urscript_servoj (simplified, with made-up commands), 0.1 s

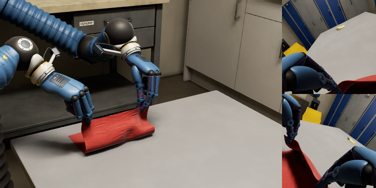R joints 68 52 -66 132 25 -87 94, 664 -164 82, 29 21 -93, 92 -33 22, 0, tips 16 32 144, 15 42 143, 6 38 70, -9 36 57. L joints 61 26 -51 106 40 -68 46, 784 -42 81, 9 -34 -93, -92 32 -21, 0, tips 16 -30 144, 15 -43 143, 6 -38 71, -9 -35 58. Torso joints 234. Camera 1002 -994 560, -21 89 -41, 97 24 3
right: servoj([1.1783, 0.9035, -1.1474, 2.3115, 0.4329, -1.5237, 1.6481])
right: rq_move(255)
right: set_thumb([0.016, 0.032, 0.144])
right: set_index([0.015, 0.042, 0.143])
right: set_middle([0.006, 0.038, 0.070])
right: set_ring([-0.009, 0.036, 0.057])
left: servoj([1.0699, 0.4503, -0.8855, 1.8547, 0.6898, -1.1941, 0.7959])
left: rq_move(255)
left: set_thumb([0.016, -0.030, 0.144])
left: set_index([0.015, -0.043, 0.143])
left: set_middle([0.006, -0.038, 0.071])
left: set_ring([-0.009, -0.035, 0.058])
set_torso([0.234])

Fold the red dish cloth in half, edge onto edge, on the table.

right: servoj([1.1321, 0.8910, -1.2104, 2.3697, 0.1826, -1.5482, 1.6813])
right: set_thumb([0.017, 0.063, 0.139])
right: set_index([0.021, 0.014, 0.124])
right: set_middle([0.007, 0.038, 0.067])
right: set_ring([-0.009, 0.036, 0.058])
left: servoj([0.9703, 0.4986, -0.8688, 1.9473, 0.5337, -1.0519, 0.8148])
left: set_thumb([0.017, -0.062, 0.139])
left: set_index([0.022, -0.013, 0.125])
left: set_middle([0.007, -0.038, 0.068])
